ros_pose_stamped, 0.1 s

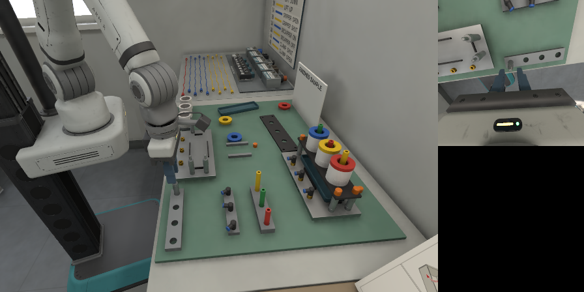R 282 -379 914, 0 0 -100, -33 -94 0, 26. Base. Camera 260 -814 1302, 25 76 -59, 94 -33 -3
pose: {position: {x: 0.2818, y: -0.3785, z: 0.9140}, orientation: {x: -0.986, y: 0.167, z: 0.000, w: 0.002}}
gripper: {position: 0.0259}
base: {forward: 0.0000, left: 0.0000, turn_left: 0.000}

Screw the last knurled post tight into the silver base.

pose: {position: {x: 0.2818, y: -0.3786, z: 0.8827}, orientation: {x: -0.986, y: 0.169, z: 0.000, w: -0.001}}
